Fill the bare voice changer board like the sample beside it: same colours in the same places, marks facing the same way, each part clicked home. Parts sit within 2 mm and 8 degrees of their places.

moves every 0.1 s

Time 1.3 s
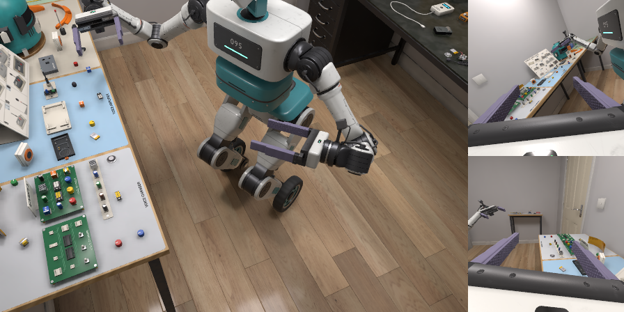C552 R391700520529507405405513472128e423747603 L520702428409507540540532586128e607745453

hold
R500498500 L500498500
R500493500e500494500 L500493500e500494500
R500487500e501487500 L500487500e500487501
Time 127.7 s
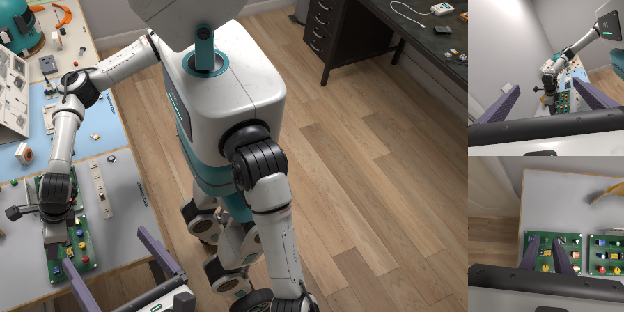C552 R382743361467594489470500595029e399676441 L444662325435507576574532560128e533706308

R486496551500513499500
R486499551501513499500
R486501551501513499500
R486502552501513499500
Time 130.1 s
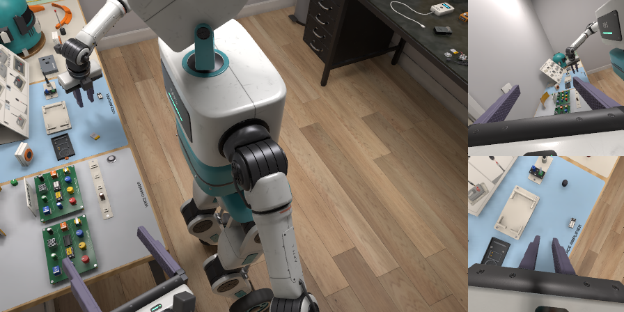C552 R372743502480596522575501566029e428660544 L444662325435507576574532560128e533706309

R505502553500513499500
R505506549500512500500
R505512542500510500500
R503517531500508500500
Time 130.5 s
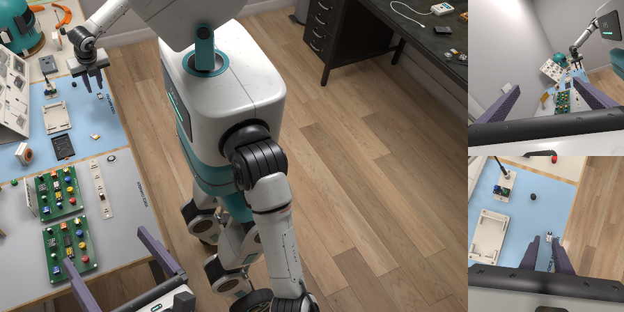C552 R375747522485596524586500552029e439653549 L444662325435507576574532560128e533706309

R502520517500505500500
R500516507
R500507502
R500501500
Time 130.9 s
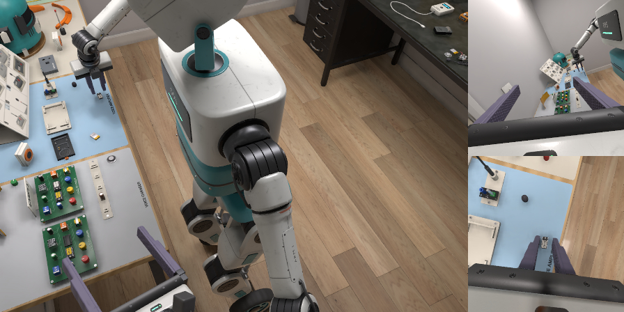C552 R375752525485596525587500549029e438653549 L444662325435507576574532560128e533706309

R500500500500501500500
hold
hold
R499511499
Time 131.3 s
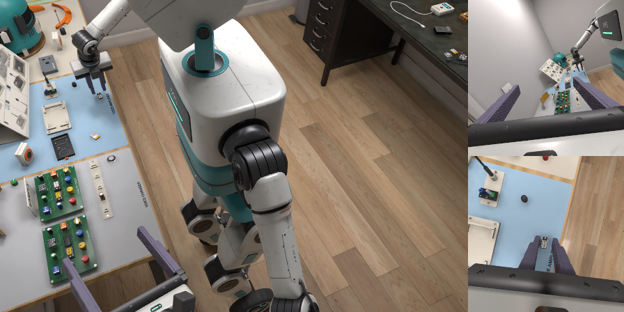C552 R375753525486596525587501548029e438653549 L444662325435507576574532560128e533706309

R499520499500499500470
R500515499
R500504500500500500500
R500500500
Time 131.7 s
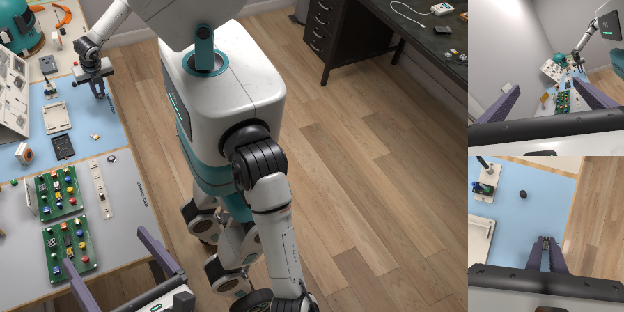C552 R375758525486596525587500549015e436655548 L444662325435507576574532560128e533706309

hold
hold
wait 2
R500487499
R499474498500499500500
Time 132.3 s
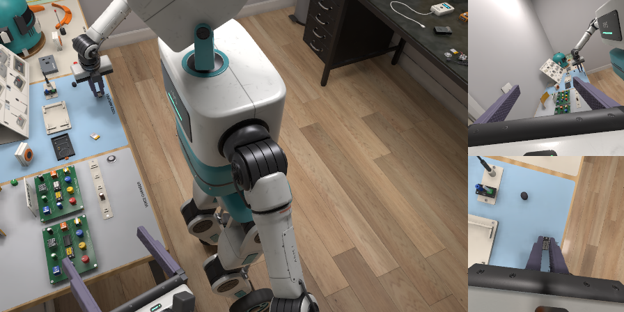C552 R375754525486596525587501549015e437655548 L443662325435507576574532560128e533706309

R498470492500493500500
R498473484500486500500e506500503
R496480477500483500500
R494486472500482500500
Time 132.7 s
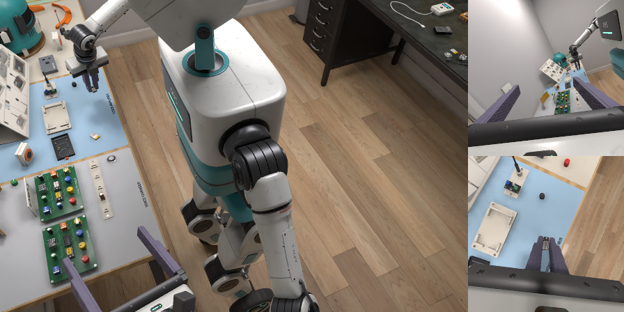C552 R373743517481596521575500566015e440653549 L444662325435507576574532560128e533706309

R494493469501482499500
R494496467500482500500
R494499467500482500500
R494500467499483500500
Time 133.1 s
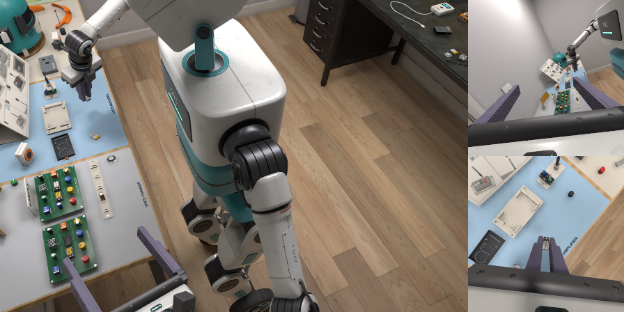C552 R370742502476596516554500584015e434656547 L444662325435507576574532560128e533706309

R494500467499483500500
R494500467500482500500
R494500468500482500500
R494500468499482500500
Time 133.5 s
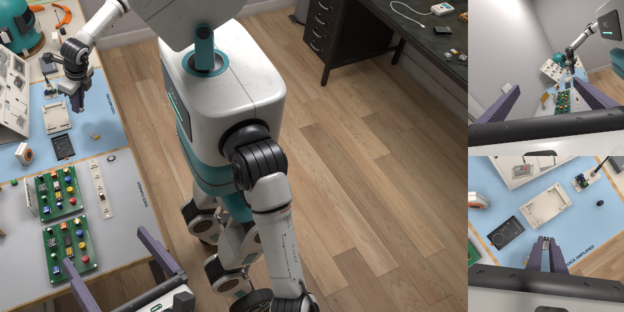C552 R368742488473596509529500596015e427660543 L444662325435507576574532560128e533706309

R494500467499482500500
R494500467500482501500
R495500467500482501500
R496500467500483500500
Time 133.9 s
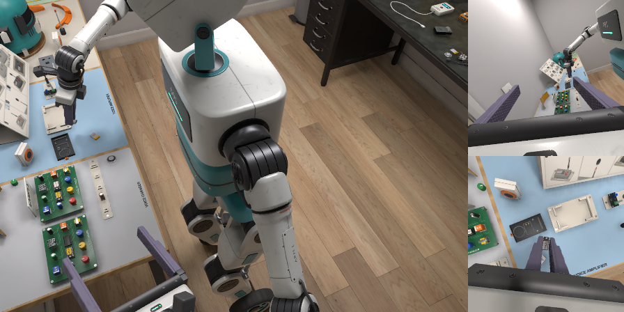C552 R365742473471596501501500600015e420663538 L444662325435507576574532560128e533706309

R497500467499483500500
R497500467499482500500
R498500467500482500500
R499500467500482500500
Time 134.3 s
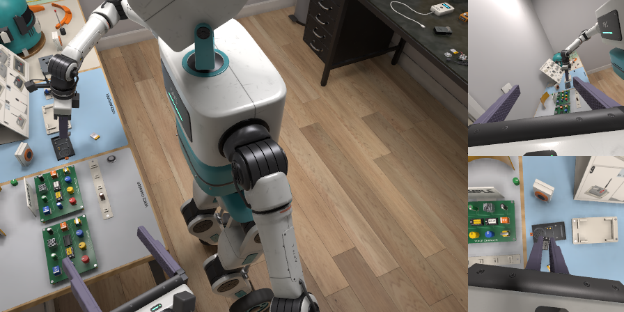C552 R364742458472596493474500597015e413667532 L444662325435507576574532560128e533706309

R500500467500482500500
R500500467500482500500e485503483
R501500467500483500500
R503500468499483500500
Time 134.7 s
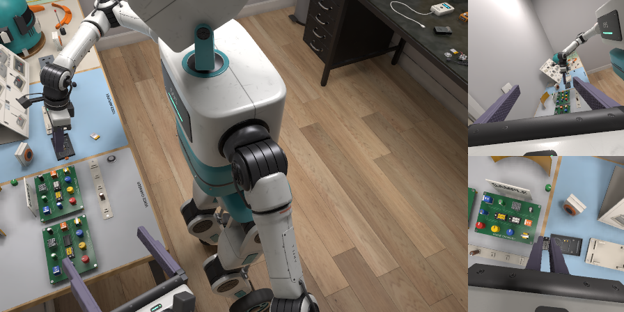C552 R364742443476596486449500586015e407669524 L444663325435507576574532560128e533706308

R504500468499482500500
R504500467500482500500
R505500467500482500500
R506500467500482501500
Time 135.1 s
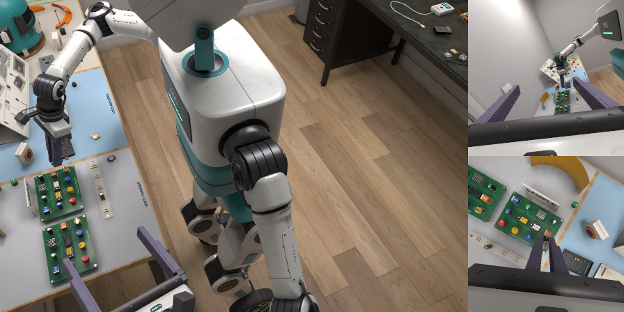C552 R365742429480596479427500568015e401672516 L444662325435507576574532560128e533706308

R507499468499483500500
R508500468499483500500
R509500468500482500500
R511500469500482500500
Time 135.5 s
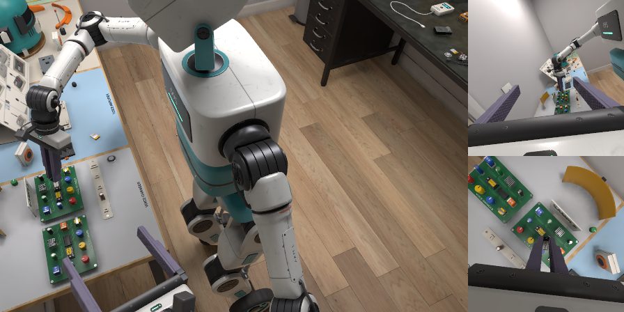C552 R369742414487596475411500546015e396674506 L444662325435507576574532560128e533706308

R511500469500482500500e491499475
R512500469500482500500
R512500469500483500500
R513500470499483500500
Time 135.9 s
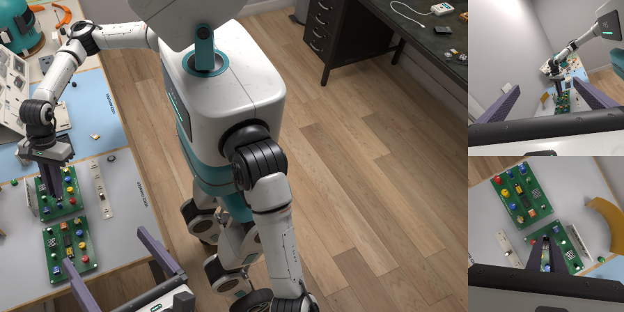C552 R374742401494596472402500520015e393674494 L444662325435507576574532560128e533706309

R512499470499482500500
R512500470500482500500
R513500470500483501500
R513501470499483501500
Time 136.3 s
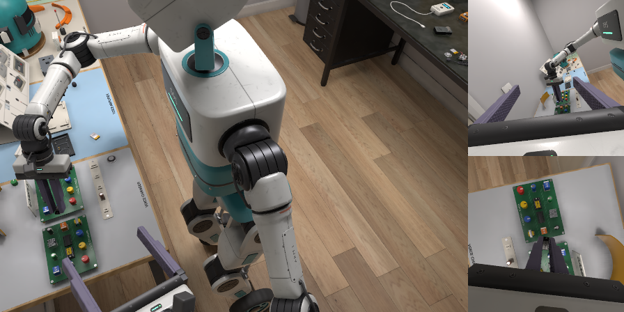C552 R380742387502596471400499493015e391675482 L444662325435507576574532560128e533706309

R513502470500482500500
R513504470500482500500
R511510472500482500500
R510516476500484500500
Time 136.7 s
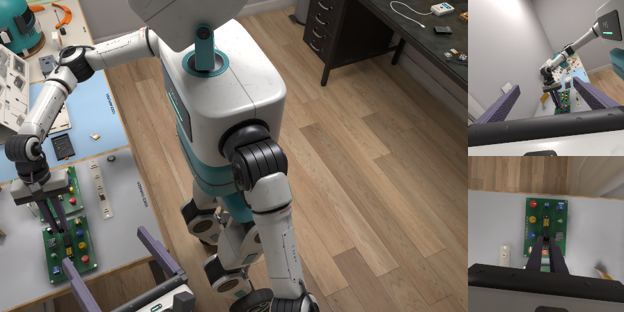C552 R385745374510596474406500465015e391676467 L444662325435507576574532560128e533706309

R507519485500490500500
R503519494
R500512498
R500505500499500500500
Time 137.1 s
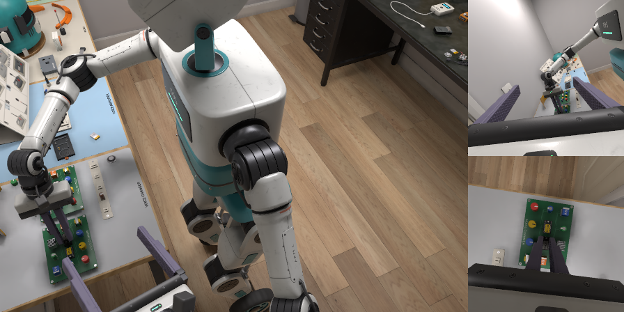C552 R386752371512596474408500460015e393680462 L444662325435507576574532560128e533706309

hold
hold
R499501500
R499504500
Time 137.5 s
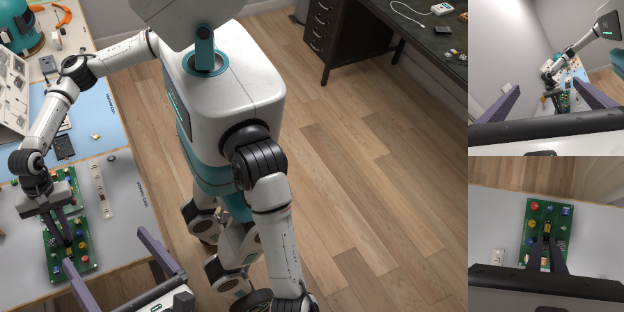C552 R386752371512596474408500460015e393680462 L444662325435507576574532560128e533706309

hold
R500502500500500501500
R500503500
R500505500
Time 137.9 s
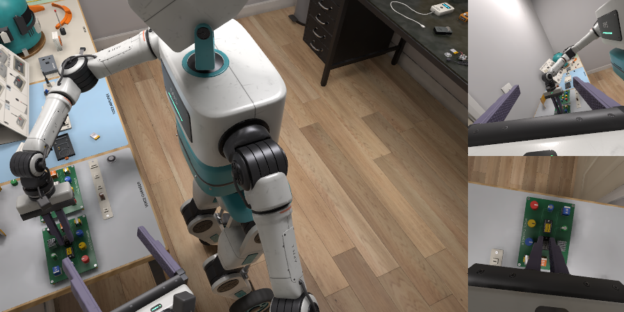C552 R386754371511596474408499460015e393681462 L444662325435507576574532560128e533706309

R500504500
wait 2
R499502500500500500510
R499502500500500500507
hold
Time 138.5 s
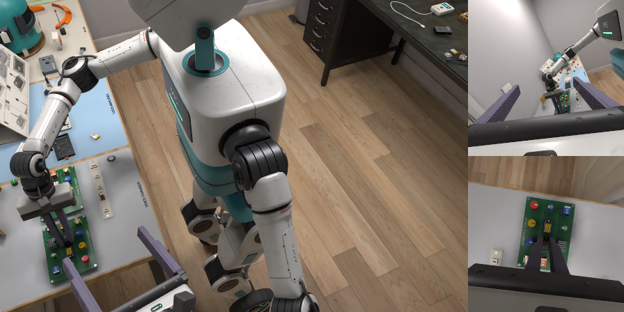C552 R386754371511596473408499460024e394681462 L444662325435507576574532560128e533706309

hold
R501497499
R501491497500500500500
R502490496
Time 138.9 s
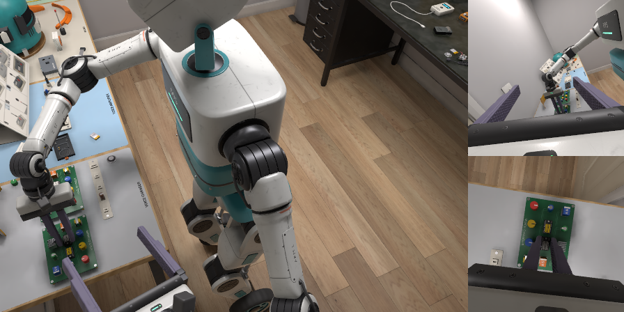C552 R386753371511596474408500460022e393680462 L444662325435507576574532560128e533706309

R501496498
hold
R500501500500500500478
hold
hold
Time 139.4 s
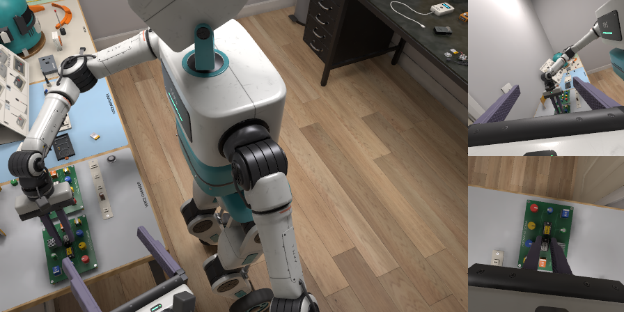C552 R386752370511596474409500460022e393680461 L444662325435507576574532560128e533706309

hold
hold
hold
R500501500
R500502500
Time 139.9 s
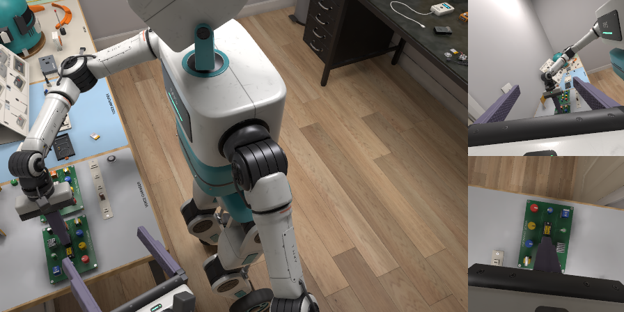C552 R386752370511596474408500460000e393680461 L444662325435507576574532560128e533706309

R500505500
R500510501
R501514502
R501520502
